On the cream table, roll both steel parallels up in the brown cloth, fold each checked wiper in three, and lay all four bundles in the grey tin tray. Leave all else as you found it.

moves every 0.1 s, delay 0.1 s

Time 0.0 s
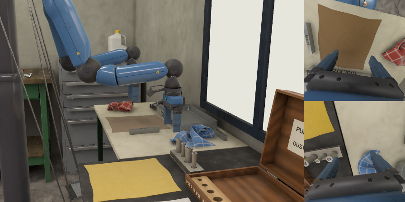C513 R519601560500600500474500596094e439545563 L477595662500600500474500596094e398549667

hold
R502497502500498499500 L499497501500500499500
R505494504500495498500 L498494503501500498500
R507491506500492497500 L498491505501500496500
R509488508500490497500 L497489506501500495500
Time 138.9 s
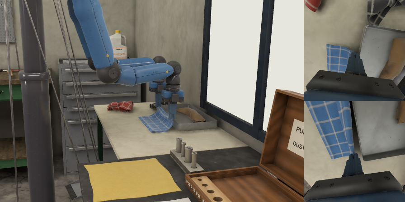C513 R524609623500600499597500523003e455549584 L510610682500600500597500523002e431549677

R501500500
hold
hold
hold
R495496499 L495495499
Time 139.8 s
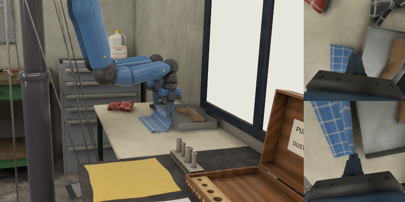C513 R521606622502600500597498523003e452550582 L506606681502600500597498523002e426550677

R482485494501500498500 L482484494501500498500
R482485494501500498500 L482484494501500498500
R482485494501500498500 L482485494500500498500
R481484494501500498500 L481485494500500498500
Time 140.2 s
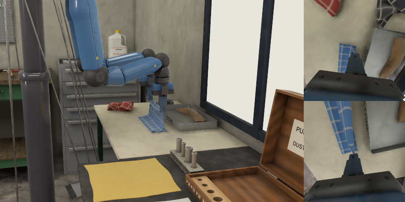C513 R513599620506600502597494523003e443552577 L498599679506600501597494523002e417551676

R480484494501500498500 L479484494501500497500
R479484494501500497500 L479483494501500497500
R478484493500500497500 L479484494501500497500
R480488493500500497500 L480488494501500497500
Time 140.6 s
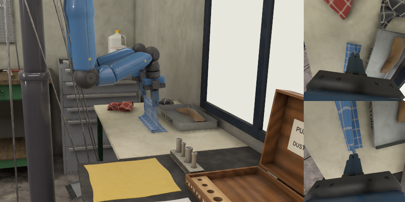C513 R503592617511599503597489523003e435552572 L489592677511599502597489523002e406552676

R483493495501500497500 L483493494501500497500
R485499496501500498500 L485499495501500498500
R487502496501500498500 L487502496501500498500
R489503496501500498500 L489503497
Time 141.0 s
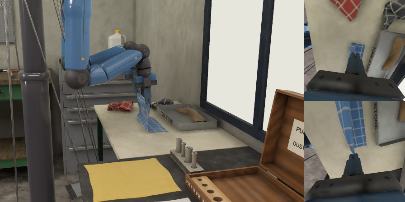C513 R496589615515599504596485523003e427552566 L481589674515599504596485523002e396552676

R491503497 L492503497500500499500
R495502499500500499500 L496502498
hold
L500500500
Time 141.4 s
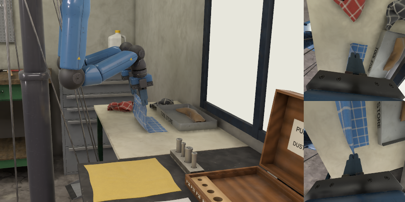C513 R492590615517598505596483523003e423551562 L478590674516599504596483523002e391551677

hold
L500500500500500499500
hold
R501499500 L500499500
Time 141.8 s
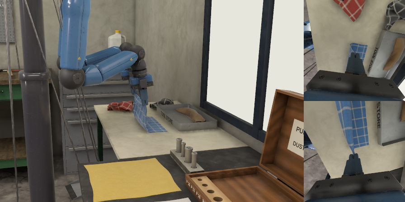C513 R493591615517598505596483523003e423551562 L478591674517599504596483523002e391551677

R504500501500500501500 L504500501500500501500
R508502502 L509502503
R512504504499500502500 L513504504500501501500
R515505505499500502500 L514505505500501502500
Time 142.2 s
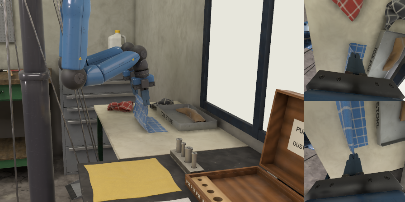C513 R494591615516599505596484523003e424551564 L480591674516599504596484523002e393551676

R517506505499500503500 L516506506499500503500
R518509505499500503500 L518509506499500503500
R519513506499500503500 L520513506499500503500
R520516507499500503500 L520516506499500503500
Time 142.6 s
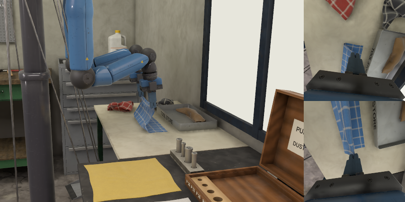C513 R503595617511599503597489523003e431552570 L489595677511599503597488523002e402552676

R519515506499500503500 L519515506499500503500
R517514505499500503500 L517514505499500503500
R515513505499500503500 L514513504499500503500
R513512504499500503500 L513512504499500503500
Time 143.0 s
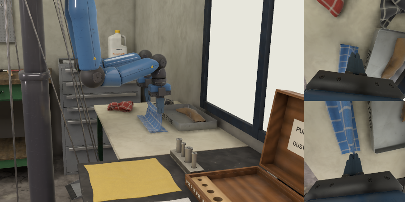C513 R510601619506600502597494523003e440552575 L496601678507600501597493523002e413552676

R512511503499500503500 L512511504500500503500
R511511503 L511511504500500502500
R508509503500500502500 L508509503499500502500
R506506502 L506506502
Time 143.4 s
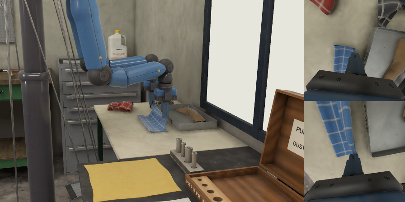C513 R516607621502600500597498524003e447551579 L502607680502600501597498523002e420551676

hold
L501500500
R499500500
hold
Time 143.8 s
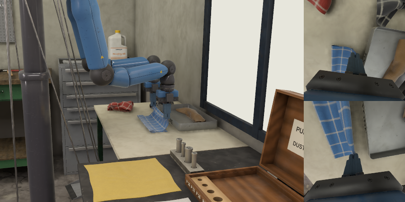C513 R518608621500600501597499524003e449551580 L504608681501600500597499523002e423551676

hold
hold
hold
R499502500499500501500 L498503499500499501500
R497505499 L496506498
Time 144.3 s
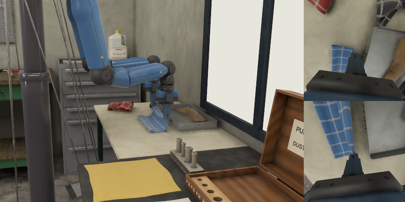C513 R518608621501600501597499524003e449551580 L504608681501600500597499523002e423551676

R496507499 L495507498500499501500
R494509499 L494508498
R493509498 L493509498
R493509498 L492510498
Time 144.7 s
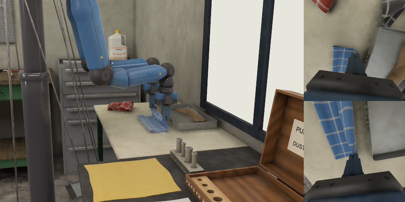C513 R516612621500600500597501524003e448551580 L501611680500600500597500524002e422551676

R491510497 L490510497
R490510497 L490509497
R489509497 L490508497
R489508496 L489508496
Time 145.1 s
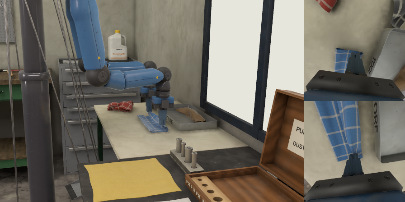C513 R513616620500600500597500524003e445551578 L498615679500600500597500524002e418551676

R490507496 L490507496
R490506497 L490507497
R492506498 L492506498
R496505499 L496505499
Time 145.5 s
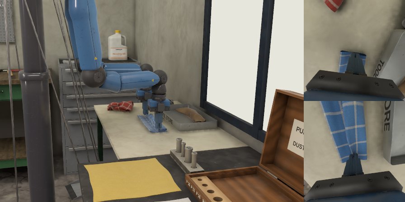C513 R508619619500600500597500524003e441552576 L493619677500600500597500525002e413552676

R498505500 L498505499
R499504500 L499504499
L500502500
hold
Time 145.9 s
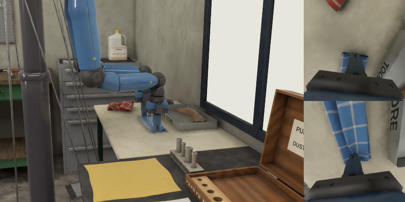C513 R506621618500600500597500524003e440552575 L492621677500600500597500524002e412552676

hold
hold
R500499500499500505500 L500498500498500505500
R500498500497500510500 L500497500497500510500
R501496500496500513500 L501496500496500513500
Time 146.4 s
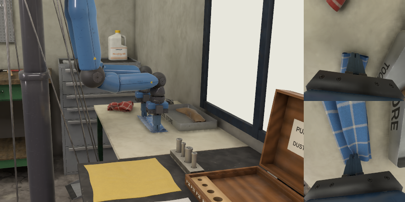C513 R506622618499600500597501524003e441552576 L491622677499600500597501524002e414552676

R501495500495499515500 L501495500495500515500
R501495500495499516500 L501494501495500516500
R500494500495500516500 L500493501495500516500
R500494499496500513500 L499494500496500513500
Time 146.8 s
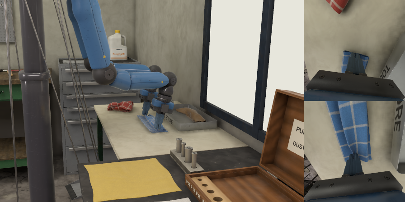C513 R507620618475597493594526523003e453549583 L492619677475597493594526524002e428549677

R500495499497500510500 L500495500497500510500
L500497500498500505500
R500498500
hold
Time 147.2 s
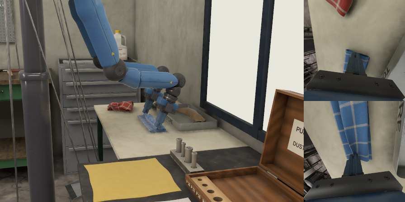C513 R507618618461591490589541522003e461547587 L492617677461591489589541522002e437547678

hold
hold
hold
R501502501 L501501500
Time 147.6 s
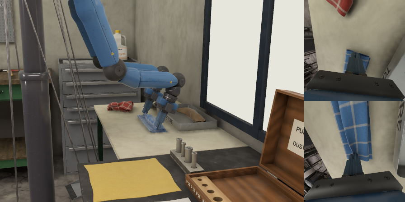C513 R506617618461591490589541522003e461547587 L492617677461591489589541522002e437547678

R501503501 L502503500
R502503501500500499500 L502504501501500499500
R503504501 L502504501
R502504501500500498500 L502503500501500498500
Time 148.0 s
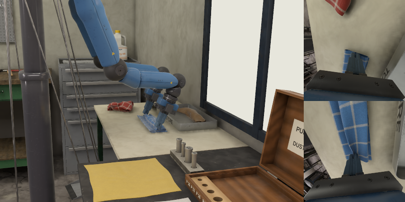C513 R507619618461592489589540522003e462546587 L493619677461592489589540522002e437546678

R502503501501500497500 L503503500501500497500
R501503501502500494500 L502503501502500494500
R501503500503500491500 L501503501503500491500
R501503500504500488500 L501503500504500488500
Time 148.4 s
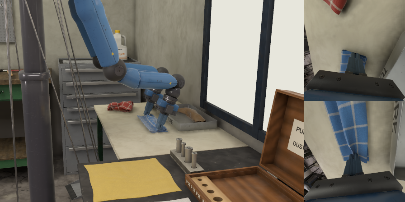C513 R508620619466594491591535522003e460547586 L494620678467594491591534523002e435547678

R502502500504500485500 L501502500504501486500
R501502500504500485500 L501502500504501486500
R500502500504500487500 L500501500504500487500
R499501500504500489500 L500501500504500488500
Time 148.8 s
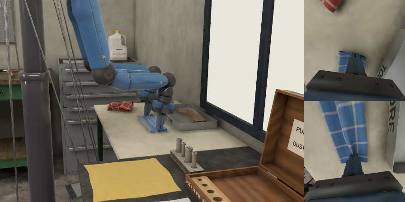C513 R509622619487599496596514524003e449550581 L494621678486599497596514523002e424550676

R499500500503500491500 L500501500503500491500
R500500500 L499500500501500495500
L500500500
hold
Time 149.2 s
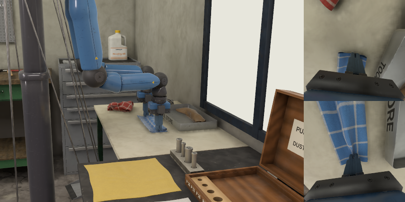C513 R508622619499600499597501524003e442552577 L494622678499600500597501524002e415552676

hold
hold
hold
R499501500
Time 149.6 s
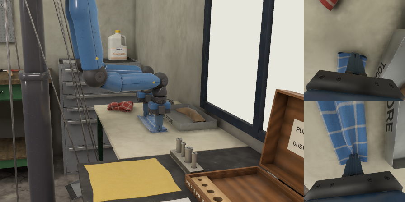C513 R509622619499600499597501524003e442552577 L494622678500600500597500524002e415552676

L500501500
R500501500
hold
R500500500500500499511 L500500500500500500511
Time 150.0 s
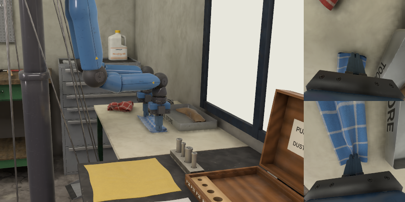C513 R509622619499600499597501524003e442552577 L494622678500600500597500524002e415552676

R498500499 L498500499
R496501498500500500517 L495500498500500500517
R495500498 L494500498
R495500499500500500522 L496500499500500500505
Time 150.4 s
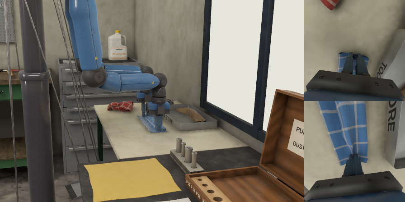C513 R508622619500600499597500524003e441552576 L493622678499600500597501524019e414552676

R496500499 L497500499
R497500499500500500528 L497500499500500500506
R498500499 L497501499
R498500499500500500506 L497501499500500500506
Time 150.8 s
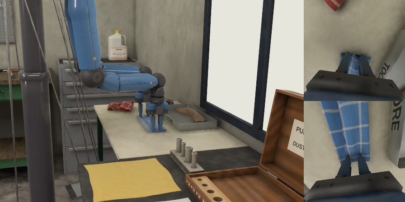C513 R506622618500600499597500524030e440552575 L492622677500600500597500524030e413552676

R497500499 L497500499
R496501499 L497501499
hold
L499500500
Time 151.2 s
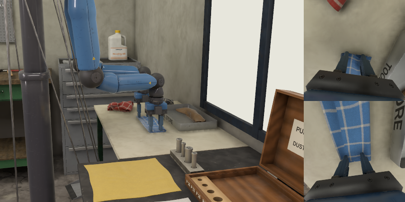C513 R505622618500600499597500524036e439552575 L490622677500600500597500524036e411552676

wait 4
R500500500500500500496 L500501500500500500495
hold
R500501500500500500495
hold
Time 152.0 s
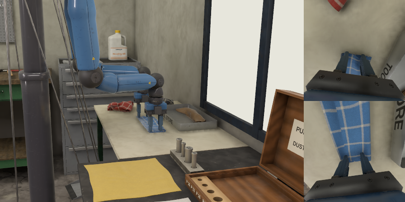C513 R505622618500600499597500524036e439552575 L490623677500600500597500524036e411552676

R500500500
hold
R500500500500500500497 L500500500500500500497
R500500500500500500496 L499500500500500500496
